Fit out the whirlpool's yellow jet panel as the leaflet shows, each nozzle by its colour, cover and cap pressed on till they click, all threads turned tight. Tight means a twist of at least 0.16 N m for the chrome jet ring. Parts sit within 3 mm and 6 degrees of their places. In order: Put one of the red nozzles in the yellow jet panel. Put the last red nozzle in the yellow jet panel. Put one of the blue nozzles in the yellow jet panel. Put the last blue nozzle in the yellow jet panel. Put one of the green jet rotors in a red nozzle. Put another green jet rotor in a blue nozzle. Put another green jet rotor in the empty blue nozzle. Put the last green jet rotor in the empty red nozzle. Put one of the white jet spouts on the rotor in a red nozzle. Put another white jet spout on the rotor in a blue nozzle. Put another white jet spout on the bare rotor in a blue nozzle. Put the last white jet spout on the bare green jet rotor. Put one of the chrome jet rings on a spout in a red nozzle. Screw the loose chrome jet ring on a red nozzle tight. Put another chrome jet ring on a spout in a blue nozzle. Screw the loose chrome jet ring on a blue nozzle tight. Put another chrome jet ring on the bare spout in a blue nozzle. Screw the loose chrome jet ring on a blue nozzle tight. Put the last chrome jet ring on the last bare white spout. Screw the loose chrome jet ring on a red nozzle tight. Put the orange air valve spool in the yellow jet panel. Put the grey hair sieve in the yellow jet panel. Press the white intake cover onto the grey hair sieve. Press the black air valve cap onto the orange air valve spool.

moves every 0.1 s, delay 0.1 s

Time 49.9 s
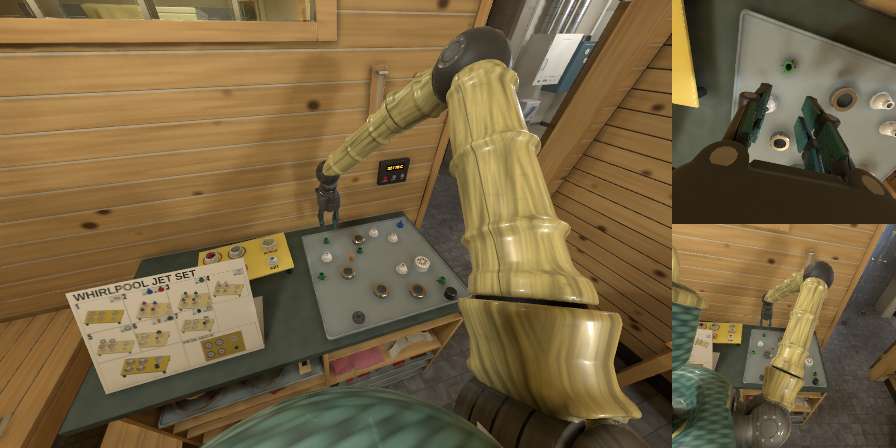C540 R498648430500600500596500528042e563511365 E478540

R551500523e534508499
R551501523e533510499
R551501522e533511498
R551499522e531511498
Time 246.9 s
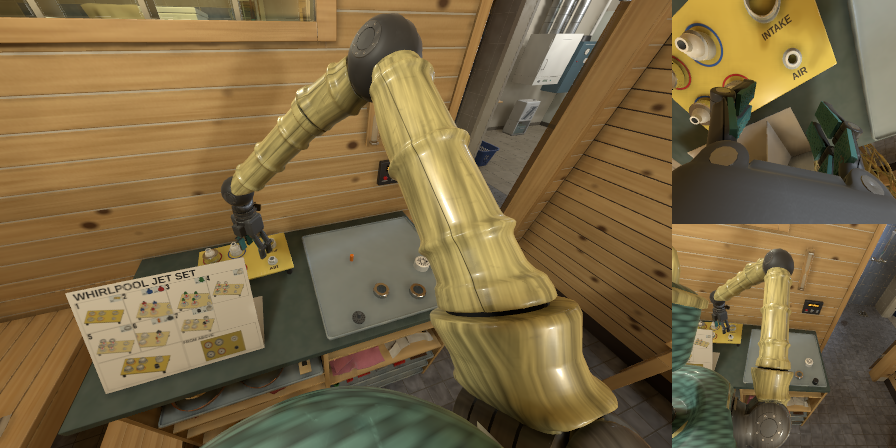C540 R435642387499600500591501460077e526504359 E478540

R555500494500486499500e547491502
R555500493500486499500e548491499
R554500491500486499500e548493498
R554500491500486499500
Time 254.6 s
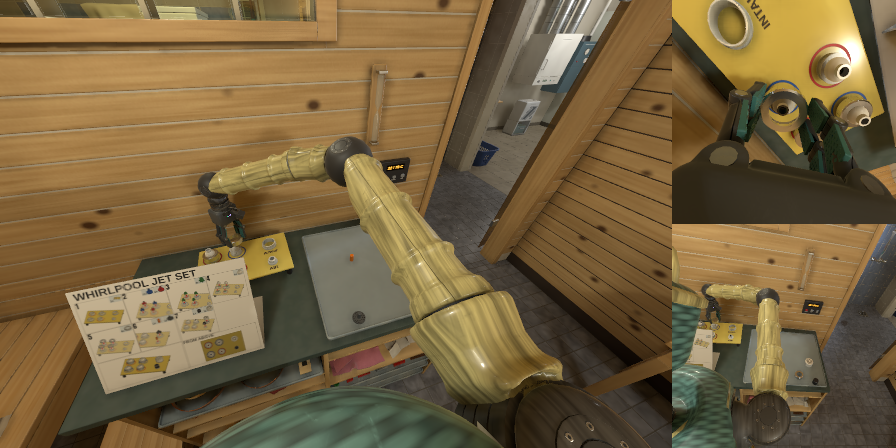C540 R396653410500600499454499411055e505557374 E478540

R495503503501495500500e493506499
hold
hold
hold
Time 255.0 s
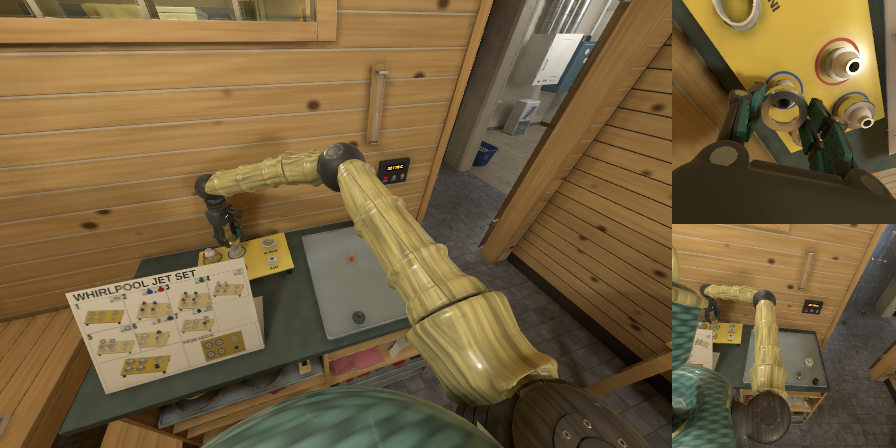C540 R394654411500600500458500409055e503559374 E478540

hold
hold
R501499501
hold
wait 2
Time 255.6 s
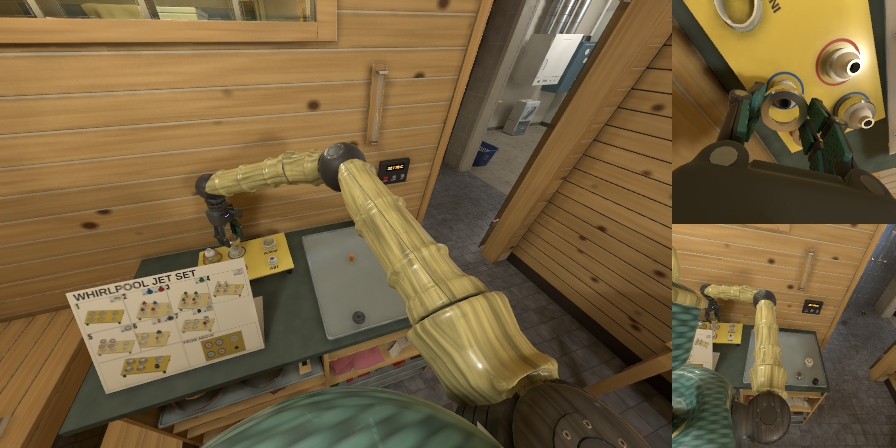C540 R394653411500600500458500409055e503559374 E478540

R499503500
R499507500
R500512499
R500516499
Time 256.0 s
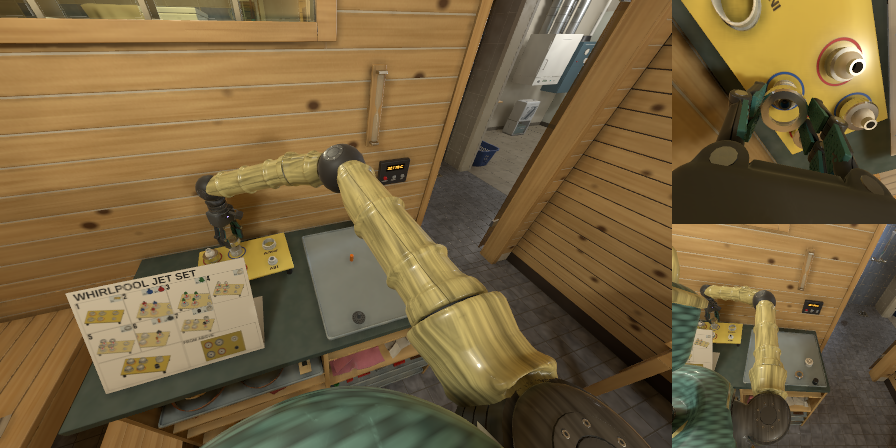C540 R394655411500600500458500409055e503560374 E478540

R500518500
R500517500
R500514499
R500511499
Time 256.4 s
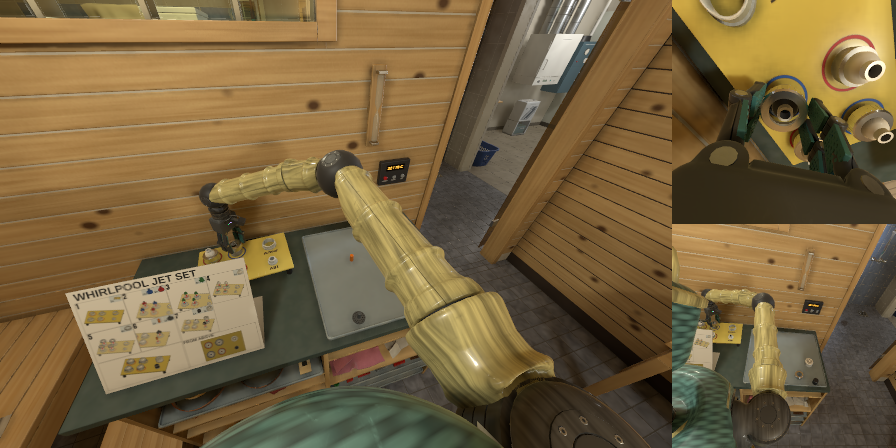C540 R394664411500600500458500409055e502564374 E478540

R499507500
R499505500
R500505500
hold
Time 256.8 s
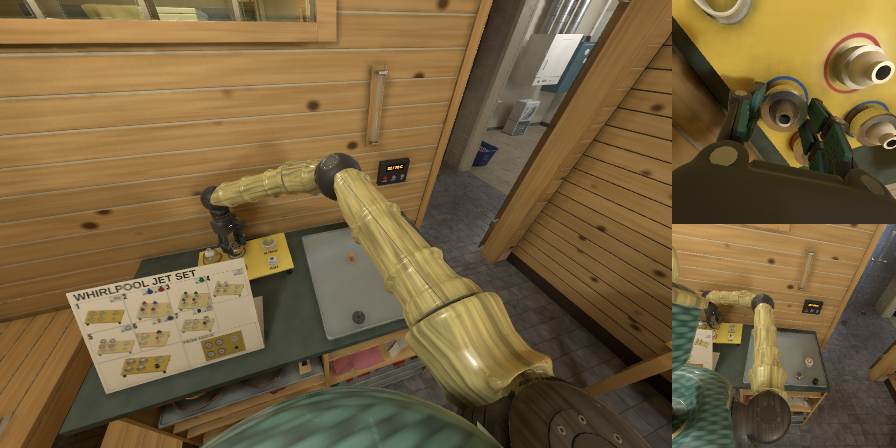C540 R394665411500600500458500409055e501565374 E478540

R500505500
hold
R500505500
hold
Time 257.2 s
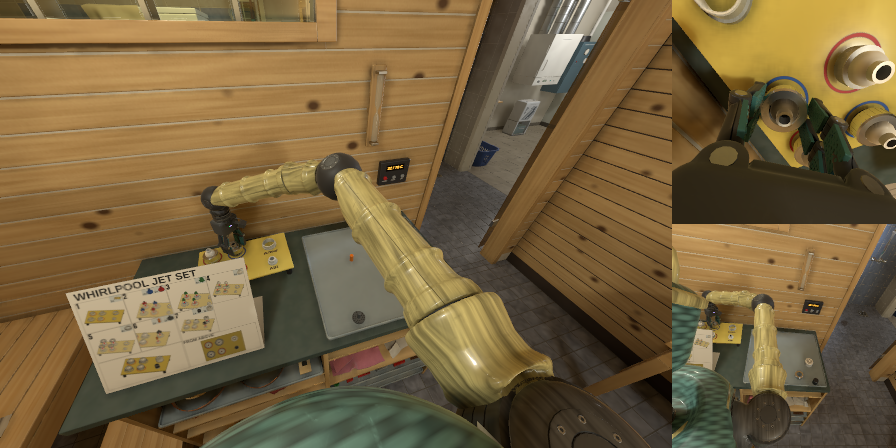C540 R394665411500600500458500409055e501565374 E478540

hold
R501505500500508499500e501504500
R502505500500518499500
R501505501500529500500
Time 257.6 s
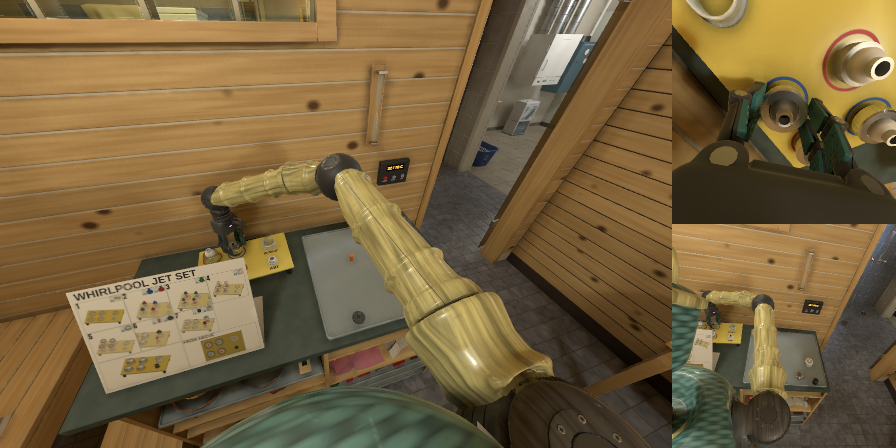C540 R394665411500600499447499415055e502565374 E478540

R500505501501540500500
R500505500500547499500e495494497
R500505500500551499500e495495497
R500505501500553499500e494493496
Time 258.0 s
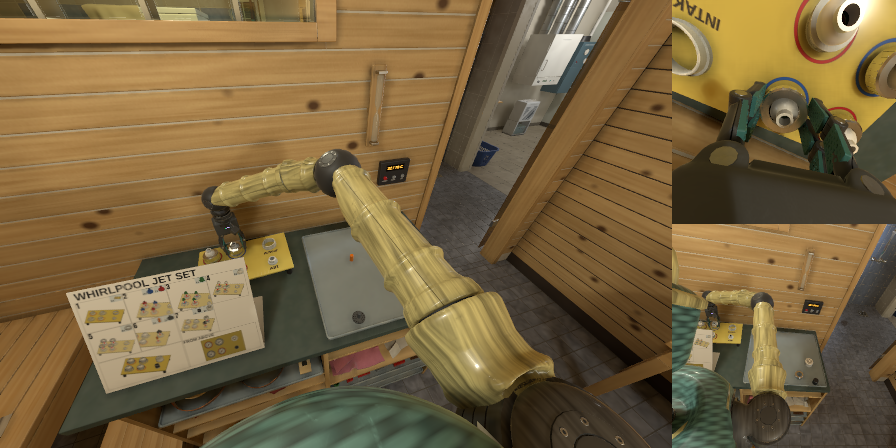C540 R394665411499600500407499464055e500562373 E478540

R501505501500554499500e493492496
R501505501500554499500e493493496
R501505501500554499500e492494496
R501503501499554499500
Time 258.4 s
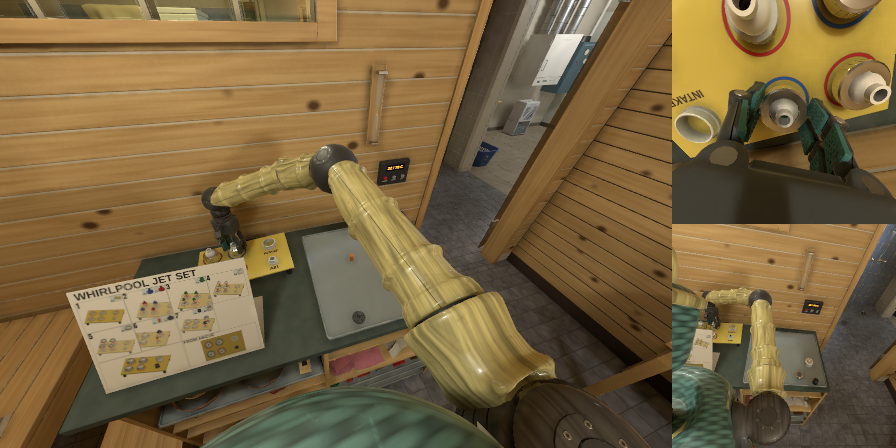C540 R394666411500600500409500542056e498558371 E478540

R501501500500553500500
R501501500500553500500e492489495
R501501500500554499500
R501501500500553499500
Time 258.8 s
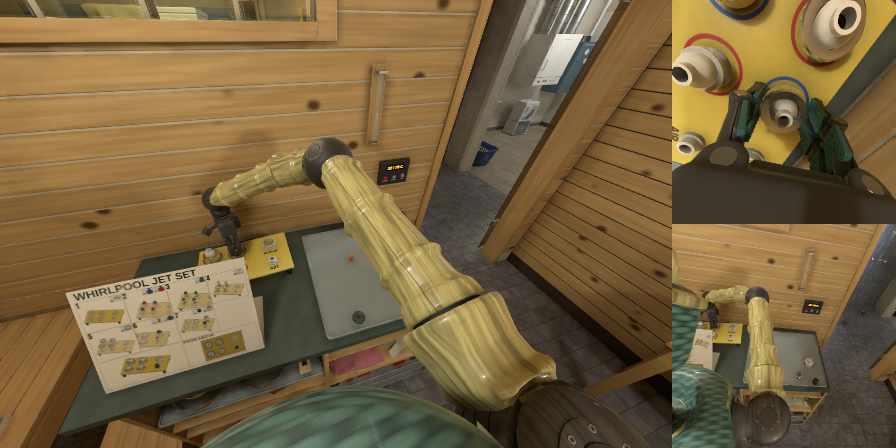C540 R394666411499600500465500594055e494553369 E478540

R501501500500553499500e489490493
R501501500500554499500
R501501500499554500500
R501501500499553500500e490490492
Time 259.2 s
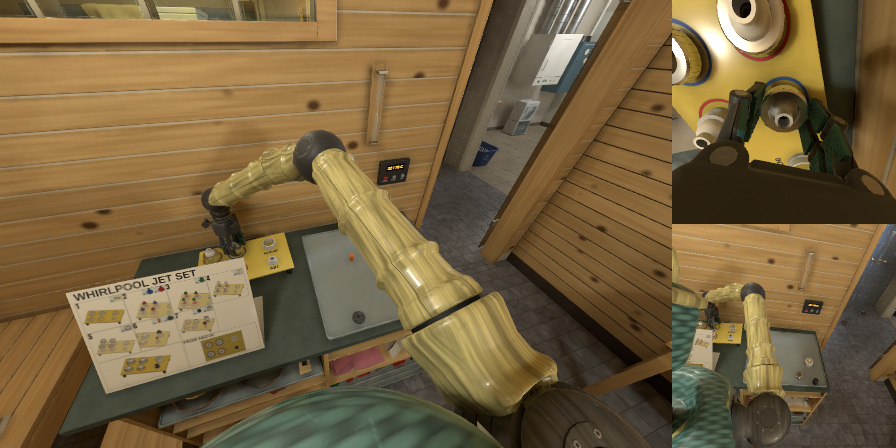C540 R394666411499600500543500590055e490548366 E478540

R501501500499553499500
R501501500499553499500e488492491
R501501500500553500500
R501501500500553500500
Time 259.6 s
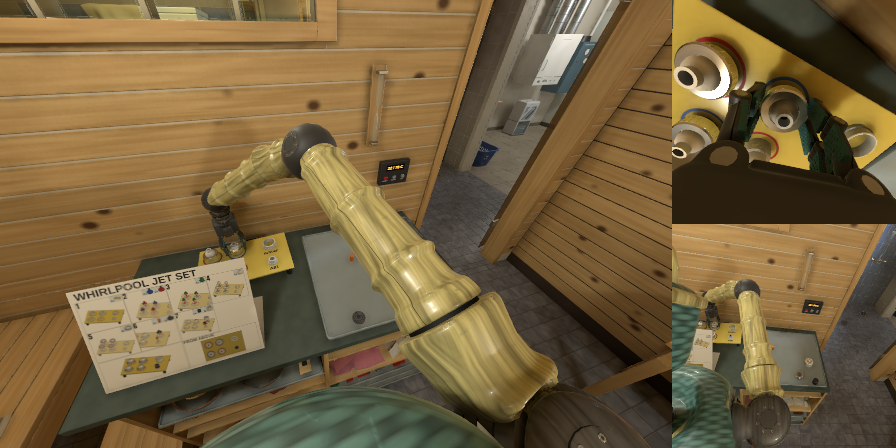C540 R394666411500600500590500543055e486545363 E478540

R501501500500553500500e487491489
R501501500500553500500
R501501500500553500500
R501501500500553500500
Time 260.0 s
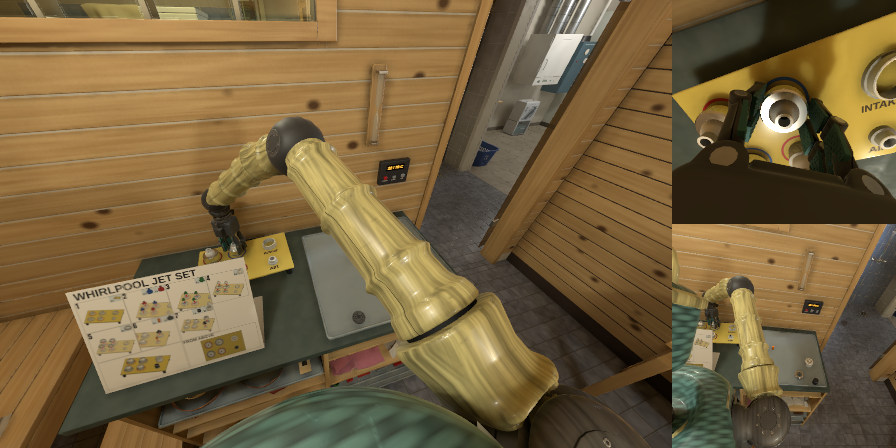C540 R394666411500600500590500456055e478540356 E478540

R501501500500552500500e485494488
R502501500500553499500
R502501500500553499500
R502501500500553499500
